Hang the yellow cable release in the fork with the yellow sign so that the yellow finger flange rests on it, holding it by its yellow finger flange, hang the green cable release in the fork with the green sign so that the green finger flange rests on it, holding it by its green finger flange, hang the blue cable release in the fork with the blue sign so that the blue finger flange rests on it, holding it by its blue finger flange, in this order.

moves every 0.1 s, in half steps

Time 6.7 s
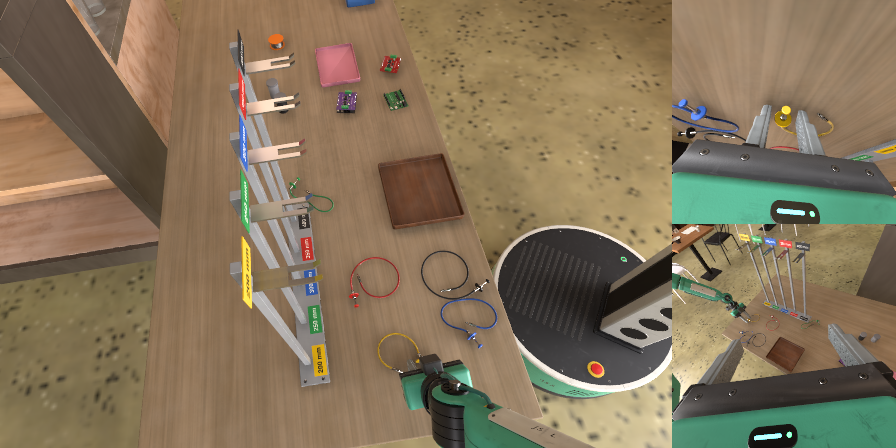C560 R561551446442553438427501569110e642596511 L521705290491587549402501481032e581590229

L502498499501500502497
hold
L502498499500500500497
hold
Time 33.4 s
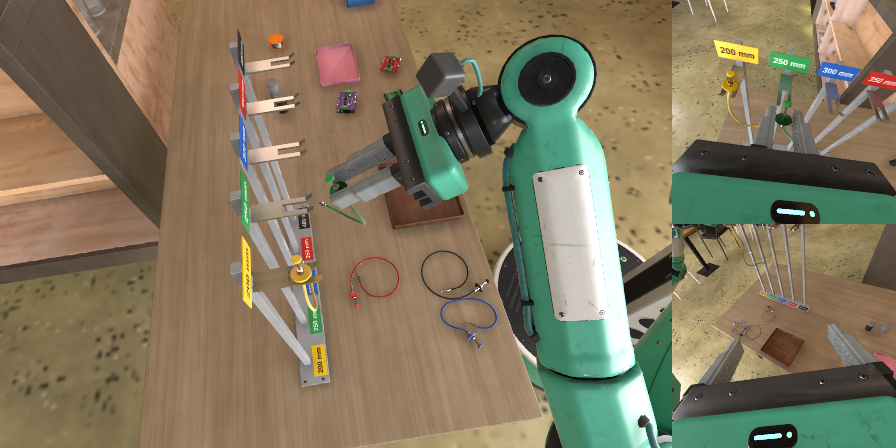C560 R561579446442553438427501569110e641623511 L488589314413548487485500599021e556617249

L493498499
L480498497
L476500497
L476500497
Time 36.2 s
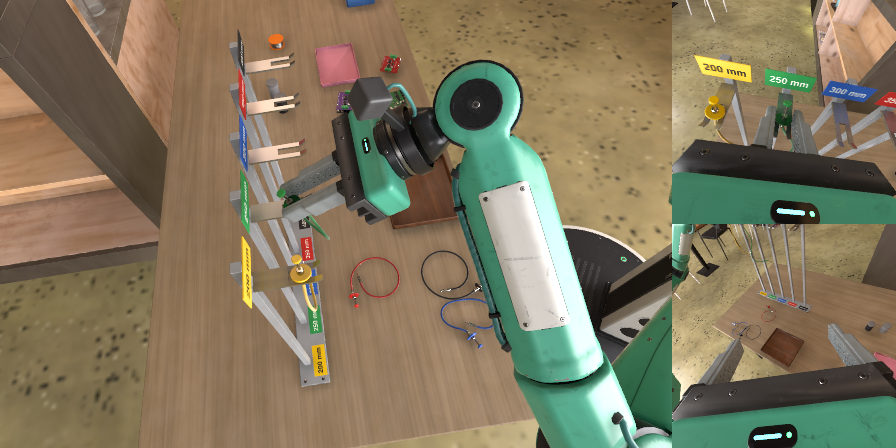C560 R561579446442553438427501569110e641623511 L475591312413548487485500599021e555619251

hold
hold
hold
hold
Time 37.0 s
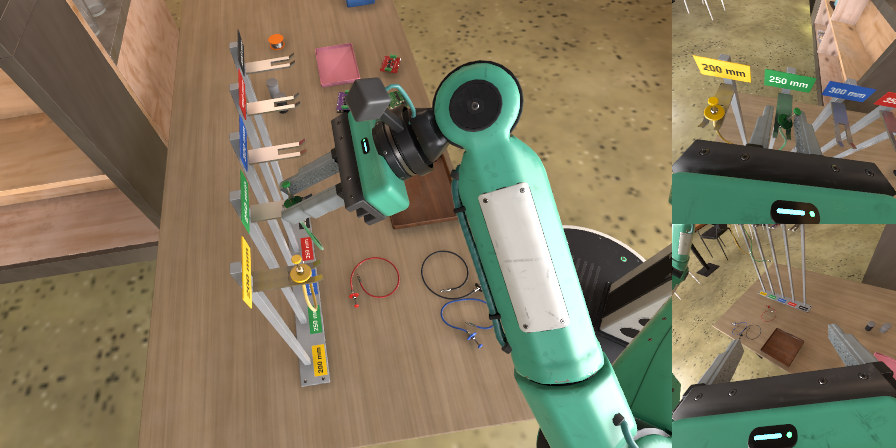C560 R561579446442553438427501569110e641623511 L475591312413549488486499599027e555619251

hold
hold
hold
L503496501
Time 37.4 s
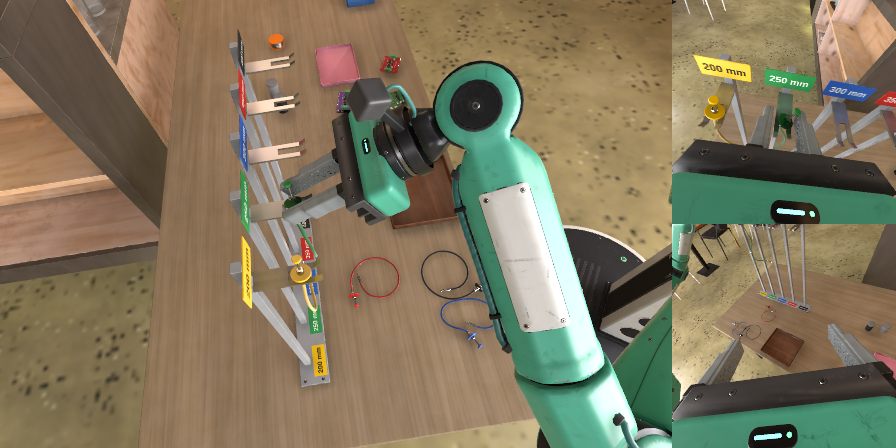C560 R561579446442553438427501569110e641623511 L475592312413548488486499599027e555619251

hold
hold
hold
L513494502500500500513
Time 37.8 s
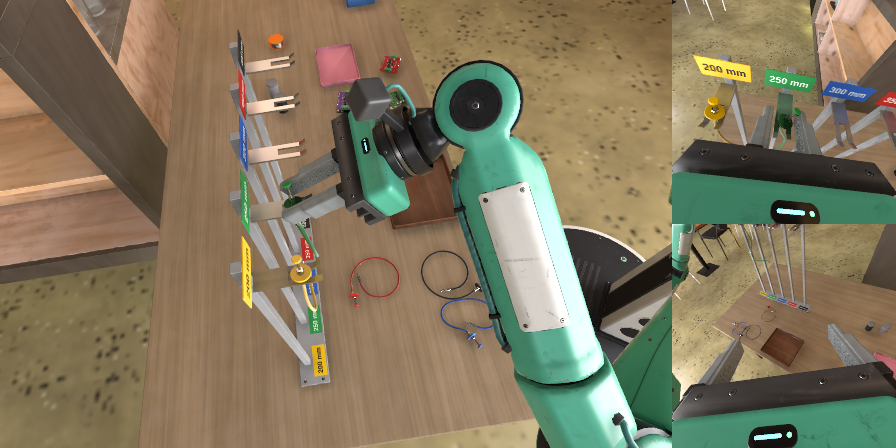C560 R561579446442553438427501569110e641623511 L475591312413549488486499599031e555619251

L522492504
L539488504
L555486505
L569488506504498500500
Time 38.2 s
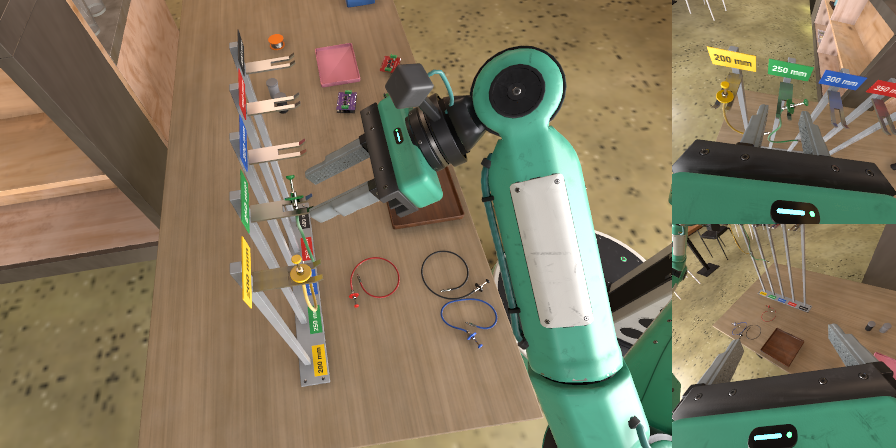C560 R561579446442553438427501569110e641623511 L484589313413548488486499599040e556618250

L581494507510496497500
L583508503518494495500
L583522499528492494500
L572530496532490492500
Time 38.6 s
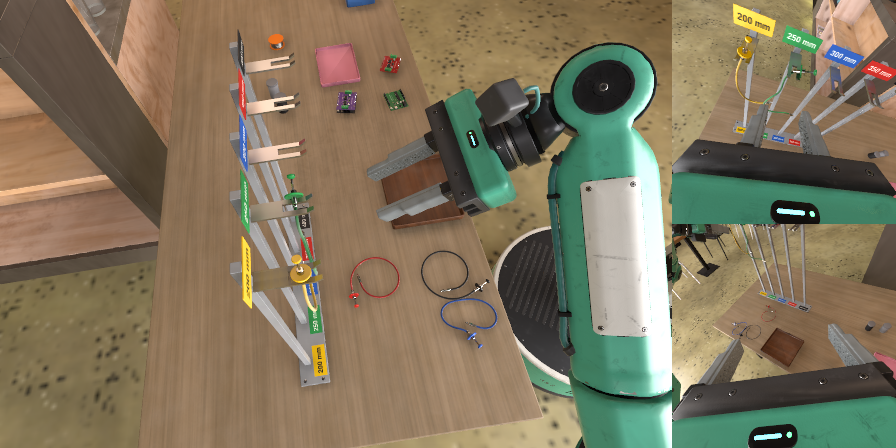C560 R561579447442553438427501569110e641623511 L502592314415552492481483597040e561617244

L560532493533488489500
L551534493535486488500
L546536494535486488500
L544538493532486488500
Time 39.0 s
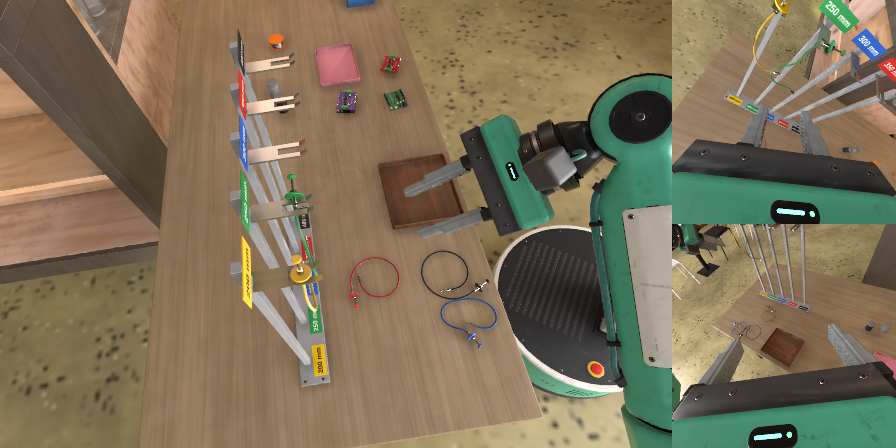C560 R561579446442553438427501569110e641623511 L512601312420560499469460586040e571616236

L541540492532486488500
L540542490532486488500
L540542490531486486500
L537542489531484486500e565476470
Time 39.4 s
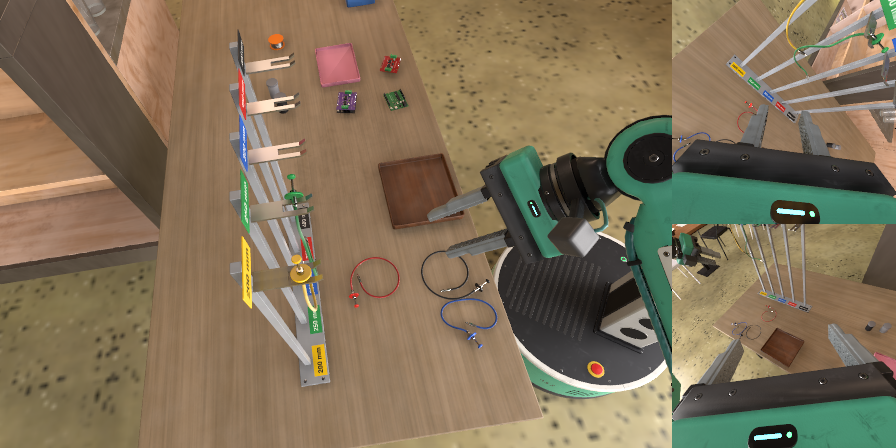C560 R561579446442553438427501569110e641623511 L520610310426567505455445570040e587610227

L536546490531484486500e566484472
L534546491531484486500e565484477
L534546491528484485500e562482481
L531546490527484483500
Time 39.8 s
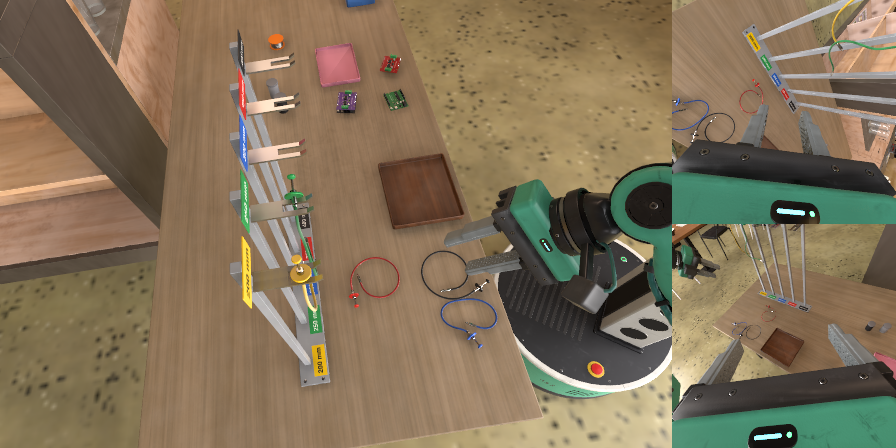C560 R561579446442553438427501569110e641623511 L527621308432572512441436550040e602605221

L531546490527482483500
L531548490527480483500
L529548491527480483500
L527548490527482483500
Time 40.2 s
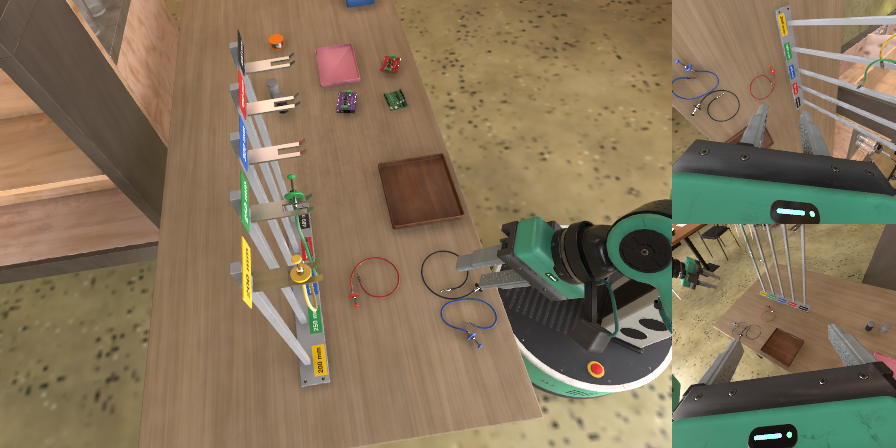C560 R561579446442553438427501569110e641623511 L533633306439577519427436526040e615603218

L527548490525482482500
L528548492524480481500
L526550493524480481500
L525550491524480481500
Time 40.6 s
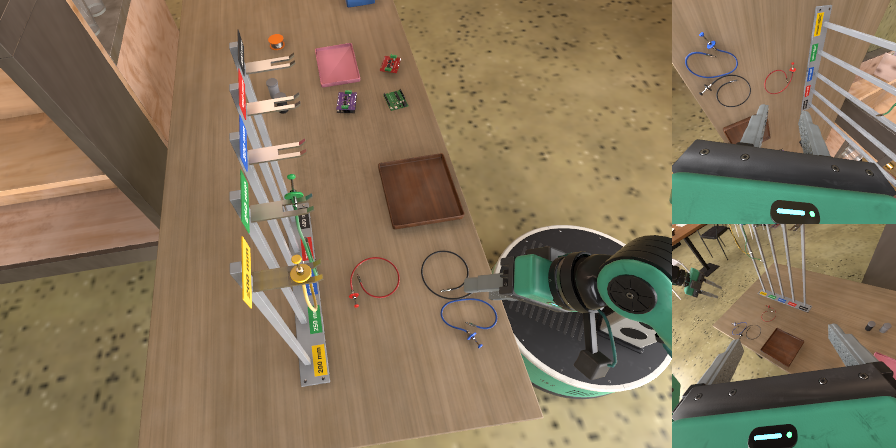C560 R561579446442553438427501569110e641623511 L538645304447581526417445503040e624601217

L525550491523478479500e521500500
L523550492521478480500e517506498
L520550491521480480500
L519550492520478478500
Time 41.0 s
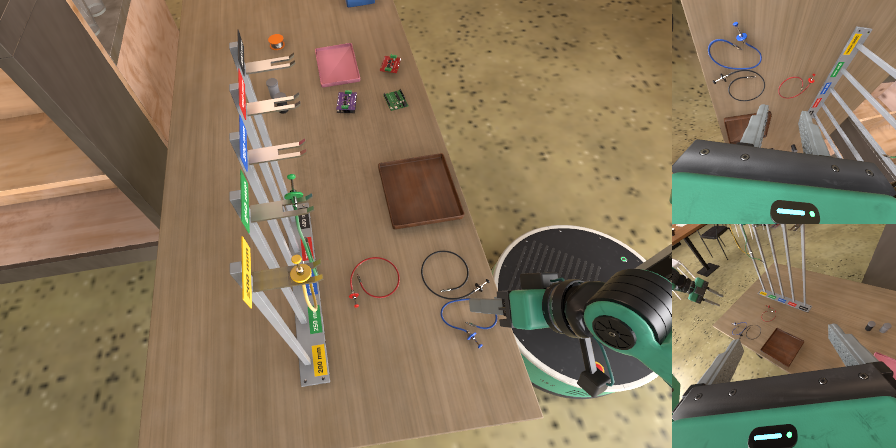C560 R561579446442553438427501569110e641623511 L542656302456584532410460480040e630601217

L520550494519478476500
L520552494517478477500
L517552493517478477500
L517556493517478477500
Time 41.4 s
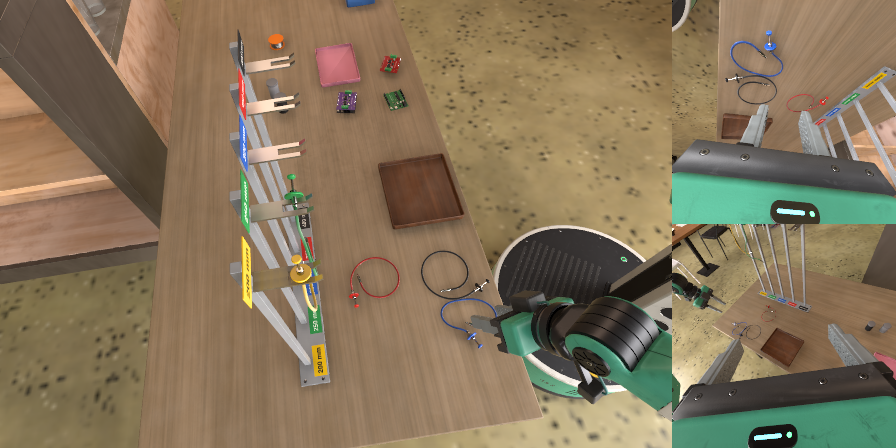C560 R561579446442553438427501569110e641623511 L546669301465586537410481460040e630600217

L517564493517478477500
L518576495514480479500e477506499
L515586494510482481500e464514501
L512578496507490487500
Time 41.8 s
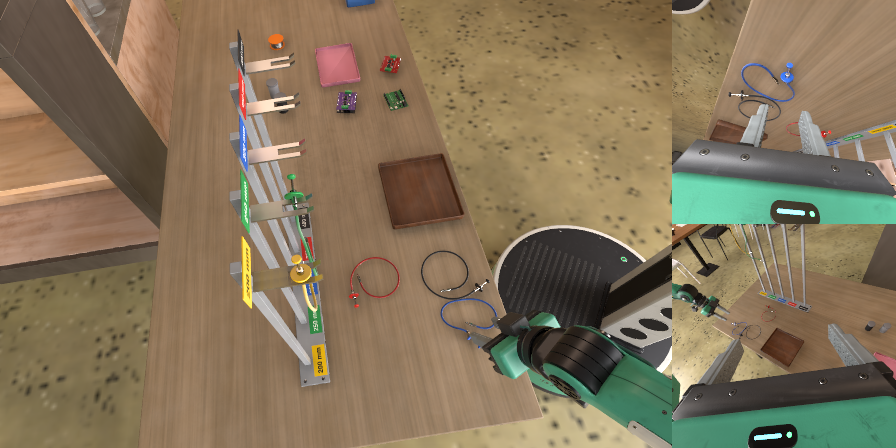C560 R561579446442553438427501569110e641623511 L549687299473587542416499446040e626601217

L508560498502496495500
L504536500
L503518501500500500500
L504506500
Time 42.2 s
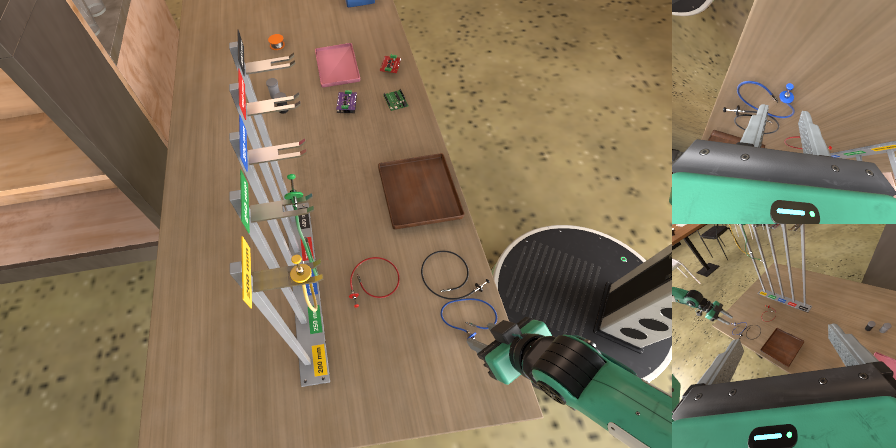C560 R561579446442553438427501569110e641623511 L549695299473587542416501446040e620602218

hold
hold
hold
L497508504501500502497
L492522506
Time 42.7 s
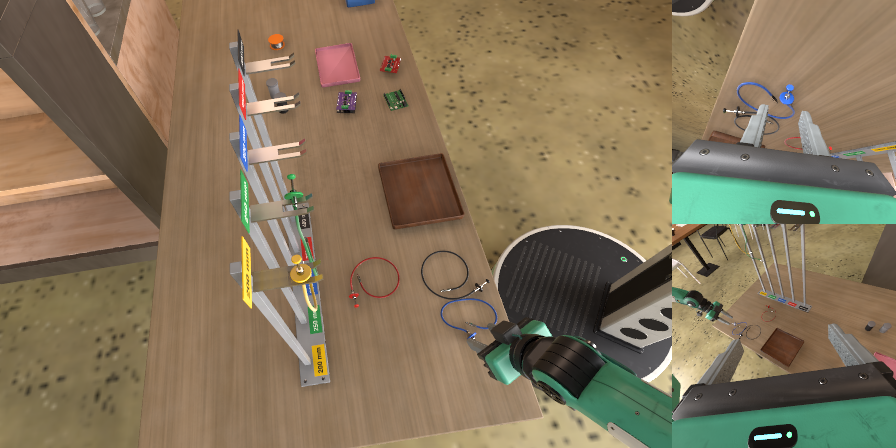C560 R561579446442553438427501569110e641623511 L549696299473587542416500446037e620602218

L493530508500500500497
L494534506
L497530504501500502497e480524501
L501522502e496528497
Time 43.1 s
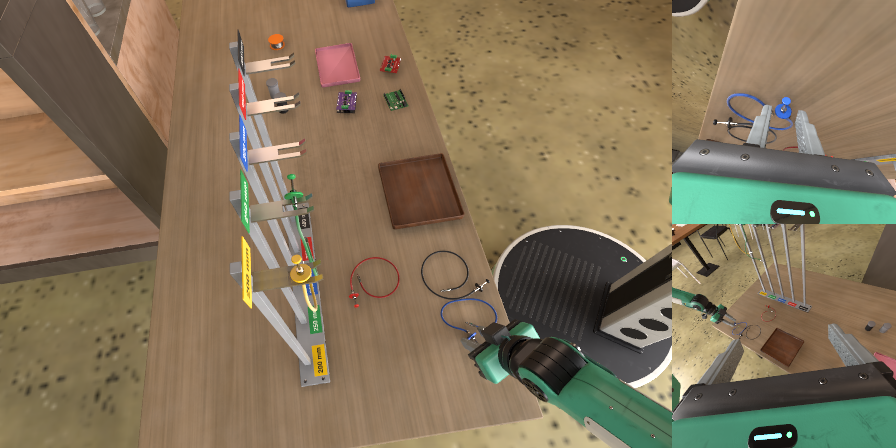C560 R560579446442553438427501569110e641623511 L547703301473586542416500446031e614606218

L503510501e501520497
L504506500e501510497
Le498508501
hold
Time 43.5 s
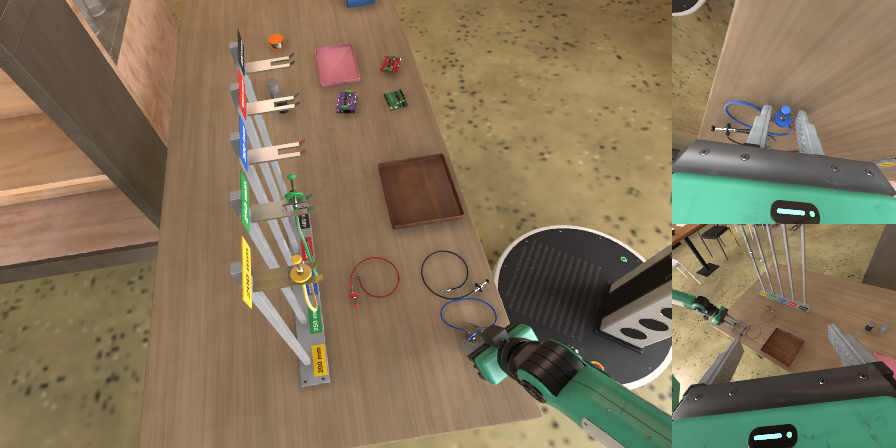C560 R561579446442553438427501569110e641623511 L547706301473586543416500446031e614609218

hold
L501498502500500500497
hold
L502496499500500500497
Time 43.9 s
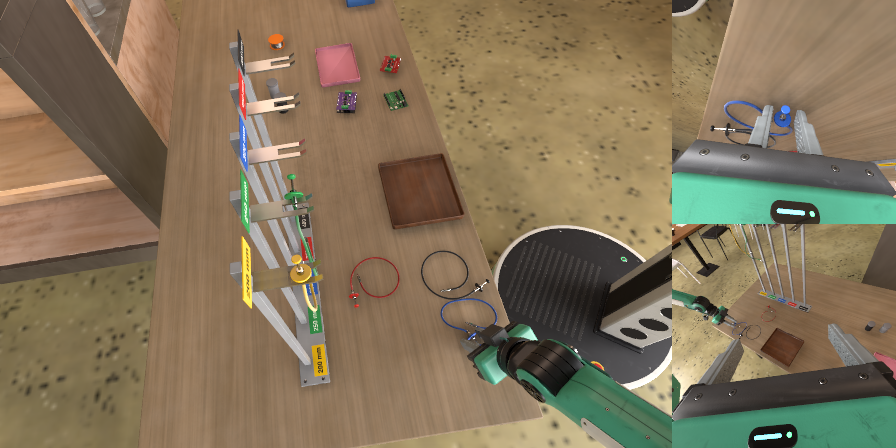C560 R561579446442553438427501569110e641623511 L547706301473586542416500446028e614609218

hold
L503498501500500500497
hold
L503498501498500501497
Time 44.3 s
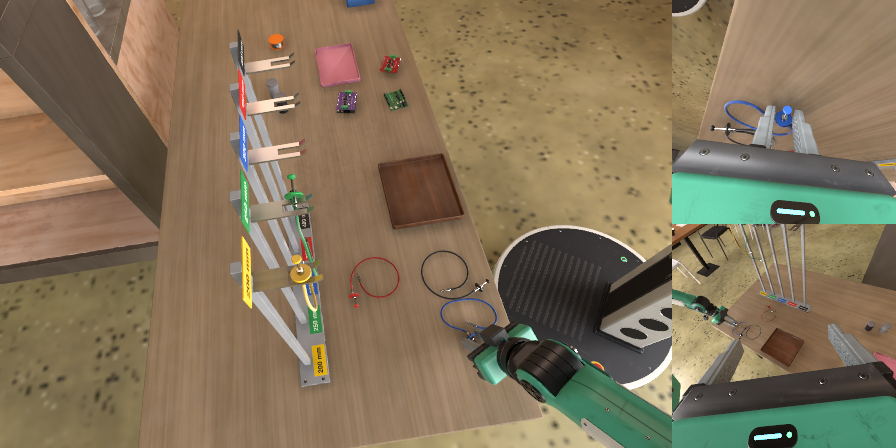C560 R561579446442553438427501569110e641623511 L547706301473586543416500446023e614609218

hold
hold
hold
L501488502
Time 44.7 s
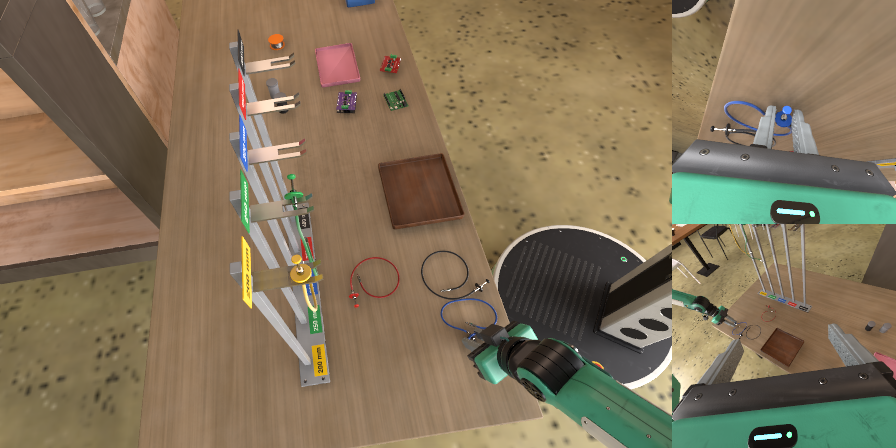C560 R561579446442553438427501569110e641623511 L547706301473587542416500446021e614609218

L500476500
L495458503
L489440506
L478426509
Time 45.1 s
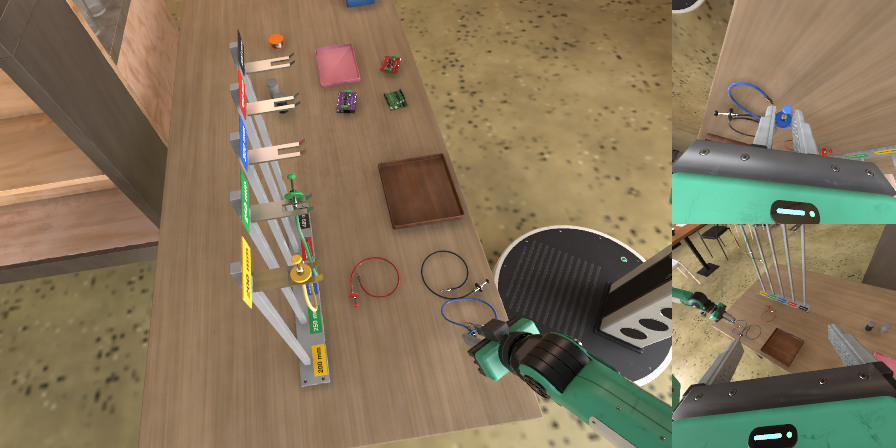C560 R561579446442553438427501569110e641623511 L545697301473587542416500446021e618608217

L468418512500502500500
L457414516497508504500e485514501
L449416520496516509500
L454424520493524513500
